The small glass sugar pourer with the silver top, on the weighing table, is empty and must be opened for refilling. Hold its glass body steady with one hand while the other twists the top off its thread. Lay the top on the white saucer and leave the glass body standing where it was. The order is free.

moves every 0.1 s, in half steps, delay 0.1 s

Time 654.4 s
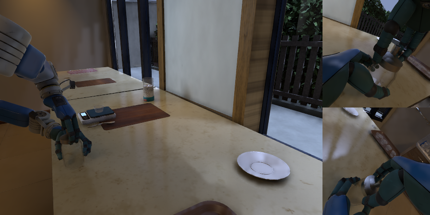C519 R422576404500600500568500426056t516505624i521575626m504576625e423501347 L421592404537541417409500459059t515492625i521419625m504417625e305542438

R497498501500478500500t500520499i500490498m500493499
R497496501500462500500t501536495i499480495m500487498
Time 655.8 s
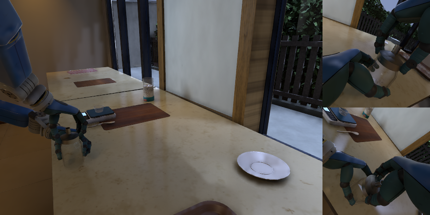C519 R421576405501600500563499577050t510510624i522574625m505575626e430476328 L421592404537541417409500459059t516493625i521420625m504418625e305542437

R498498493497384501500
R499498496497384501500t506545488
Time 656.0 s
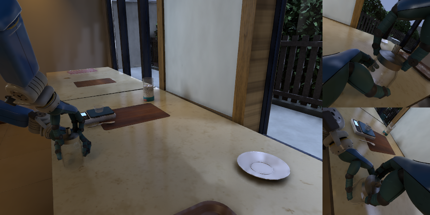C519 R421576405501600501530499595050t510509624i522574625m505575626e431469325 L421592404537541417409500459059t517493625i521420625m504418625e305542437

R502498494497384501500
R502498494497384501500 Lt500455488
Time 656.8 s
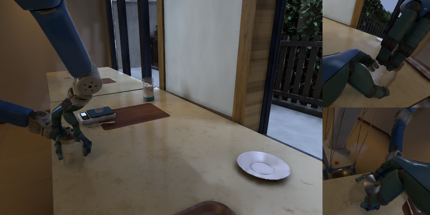C519 R420576403499600502406499533050t512509624i521574625m504574625e433463348 L422592404537541417409500459059t515492624i521419626m504417625e306542437

R506500502498384495500t507545488m501482494
R506498502498384495500
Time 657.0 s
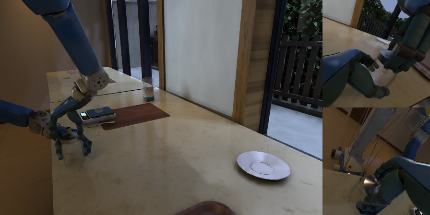C519 R421576403499600501400499495050t512509624i521574625m503574625e432464357 L422592404537541417409500459059t515492624i521419626m504417625e306542437

R505498504499384496500
R505500504499390497500e475508572
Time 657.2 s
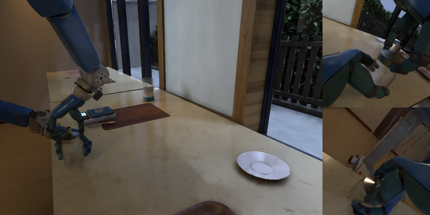C519 R421575402499600500409499458050t514509624i521574625m503574625e430465365 L422592404537541417409500459059t516492624i521419626m504417625e306542437

R504500506499400497500
R502498505499418497500
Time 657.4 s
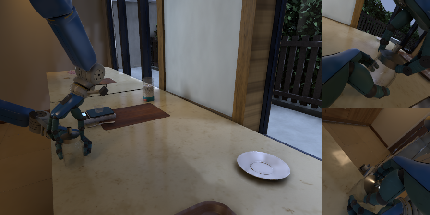C519 R421575403499600500429499429050t514509624i521574625m503574625e428465371 L422592404537541417409500459059t516491624i521419626m504417625e306542438

R501496504501438498500
R501494504501458498500
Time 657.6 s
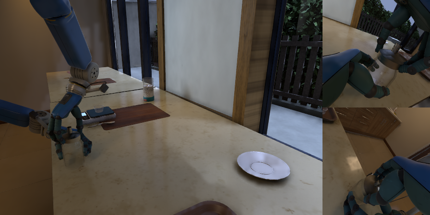C519 R422575403499600499450499413050t514509624i521574625m503574625e426464376 L422592404537541416409500459059t516491624i521419626m504417625e306542438

R501492504501472498500
R499494504501484498500
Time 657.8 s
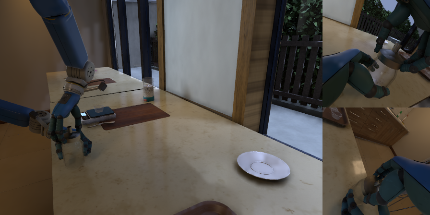C519 R422575403499600499462499408050t514509624i521574625m503574625e425463378 L422592404537541416409500459059t516491624i521419626m504417625e306542438

hold
hold
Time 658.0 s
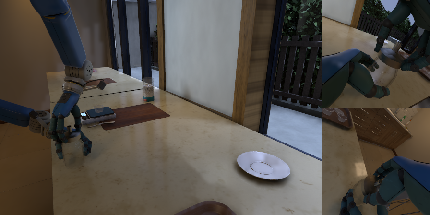C519 R422575403500600499467499406050t514509624i521574625m503574625e424462379 L422592404537541416409500459059t516492624i521419626m504417625e306542438

R499498504
hold
R499496504
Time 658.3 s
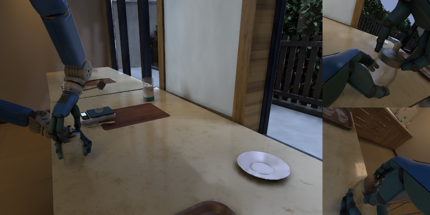C519 R422575403500600499467499406050t514509624i521574625m503574625e424462379 L422592405537541417409500459059t516492624i521419626m504417625e306542438

R499492504
R499484504 Lt501466494i499524495m500514497
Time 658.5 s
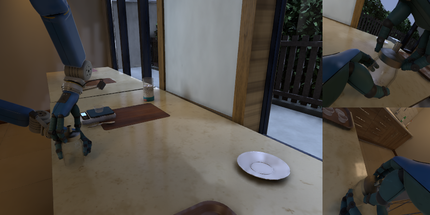C519 R422574403500600499467499406050t514509624i521574625m503574625e424462379 L422592405537541417409500459059t516492624i521419626m504417625e306542438

R499474504 Lt500488499i500508499m500505499
R501466504503506499500 Lt500501500i500499500m500499500
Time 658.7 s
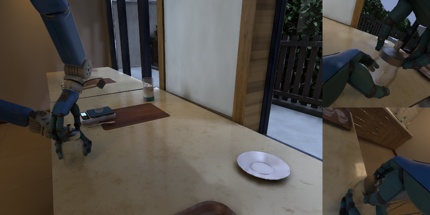C519 R422573403500600499467499406050t514509624i521574625m503574625e424461379 L422592405537541417409500459059t516492624i521419626m504417625e306542438

R513462500503528499500 Lt500503500i500496500m500497500
R532460492501556498500 Lt501504500i500495500m500495500
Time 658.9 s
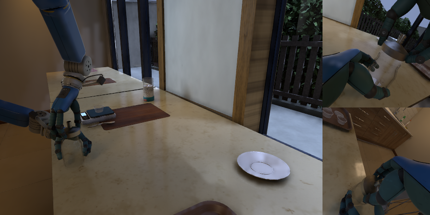C519 R422570403500600500465500406050t516509625i521574625m503573625e425459378 L421592405537541417409500459063t515494624i521418626m504416625e305542438

R558464484500580500500 Lt500514499i500483499m500483499
R575470479500594500500 Li500485500m500484500
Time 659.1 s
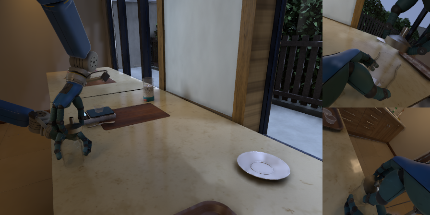C519 R426566402501600500447500415050t516509625i521574625m503573625e426457374 L421592405537541417409500459068t516497624i521414626m504413625e305542438

R585476474502602501500 Lt499508500m500490500
R587478473502606501500 L497496501m500498500
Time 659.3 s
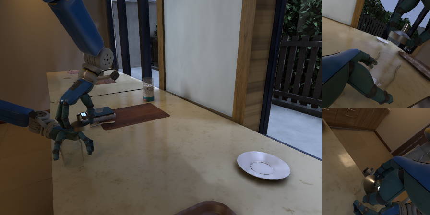C519 R434564400501600499423500436050t516509625i521574625m503573625e429458368 L421592405537541417409500459091t515507623i521401625m504400625e305542438

R587480473500606500500 L492488512t500499501m500501500
R587480473500606500500 L484482528t500498501
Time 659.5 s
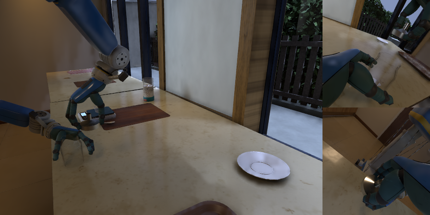C519 R442562397500600500406500467050t516509625i521574625m503573625e431460360 L421592405537541417409500459092t515507624i521400626m504400625e305542438

R587480475501604498500e509514444 L479474543
R587480475501604498500 L476466551t500499500
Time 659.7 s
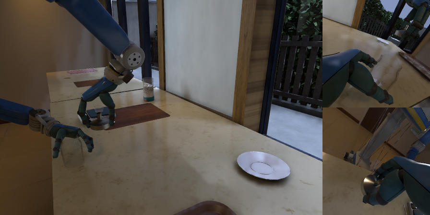C519 R451561395500600499400500501050t516509625i521574625m503573625e432462354 L420591408537541417409500459091t515507624i521400626m504400625e304542440

R587482475501604498500 L475456555
R587482473501604498500 L472446558
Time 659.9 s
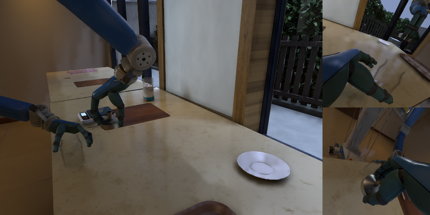C519 R460559393500600499406500535050t516509625i521574625m503573625e433463349 L418587413537541417409500459090t515506625i521400626m504400625e300542444

R587482473501604498500 L471432560
R587482475501604498500 L472420558
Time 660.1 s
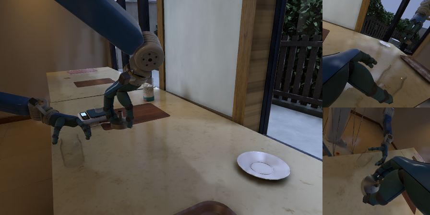C519 R468558390500600499424501564050t516509625i521574625m503573625e433463343 L415583418537541417409500459091t515506624i521400626m504400625e297542449

R587482475501604498500 L476406553
R587482475501604498500 L478398545
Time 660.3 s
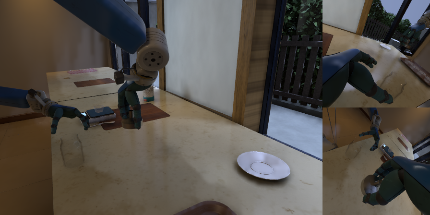C519 R477556388500600499450501587050t516509625i521574625m503573625e433463338 L413575424537541417409500459091t515506624i521400626m504400625e292540456

R587480473501606498500 L481390538
R587480473501604498500e496474480 L484390528e489490526
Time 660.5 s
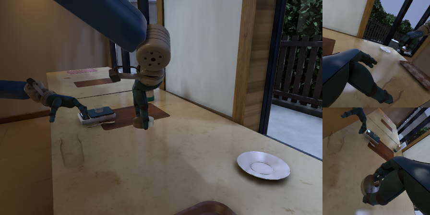C519 R486555385500600499482501598050t516509625i521574625m503573625e432462333 L411565428537541417409500459091t515506624i521400626m504400625e289539461

R585480474501604498500e498470495 L489394520e493486533
R584480476501604498500 L491400514e500484532
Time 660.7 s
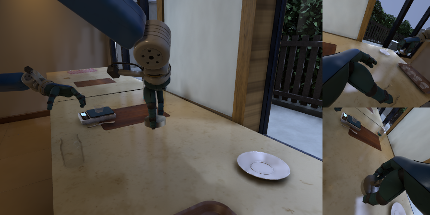C519 R494553382500600500516501599050t516509625i521574625m503573625e432460330 L410555430537541417409500459091t515506624i521400626m504400625e287538464

R584480476501604498500 L494406513e505484529
R581480479501594498500e503482539 L493416508e509490516
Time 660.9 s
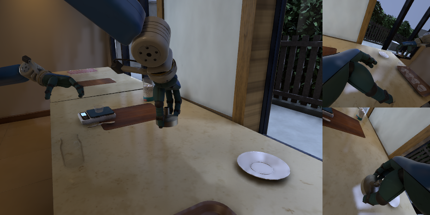C519 R503552380499600500549500587050t516509625i521574625m503573625e432457331 L409546432537541417409500459091t515506624i521400626m504400625e286536467

R570480482499564497500e507506536 L496426507
R558482486499532497500e502524526 L494440504
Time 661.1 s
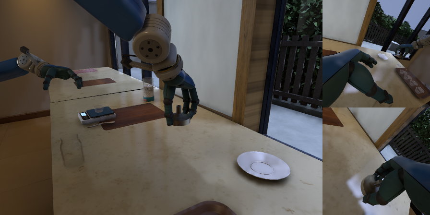C519 R511550378500600501573500569050t516509625i521574625m503573625e432454334 L409538432537541417409500459091t515506624i521400626m504400625e287535469

R535488491 L497462503
L496482499
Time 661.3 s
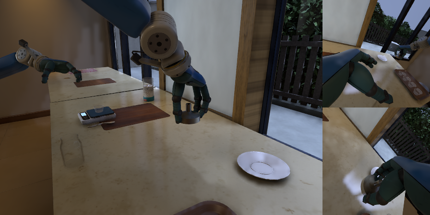C519 R516549376500600500578500562050t516509625i521574625m503573625e432456336 L409533433537541417409500459091t515506624i521400626m504400625e287534470

hold
hold
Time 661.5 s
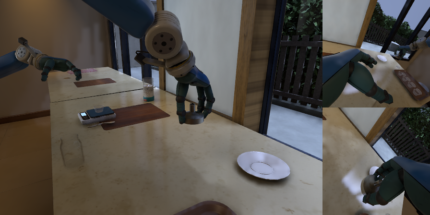C519 R517549376500600500578500562050t516509625i521574625m503573625e433458337 L409532433537541417409500459091t515506624i521400626m504400625e288535471

Rt503546487
hold
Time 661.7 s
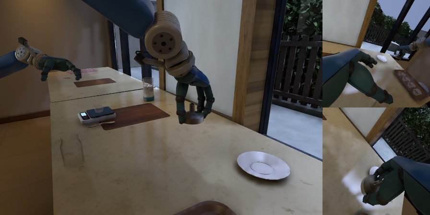C519 R517549376500600500578500563050t516509625i521574625m503573625e433458337 L409532433537541417409500459091t515506624i521400626m504400625e288535471

hold
R495494502
hold
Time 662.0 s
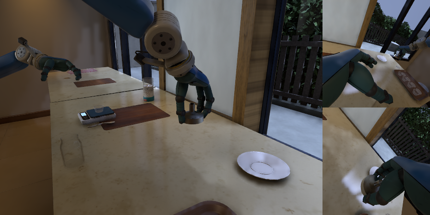C519 R517549376500600500578500563050t516509625i521574625m503573625e433458337 L409532433537541417409500459091t515506624i521400626m504400625e288535471

hold
hold
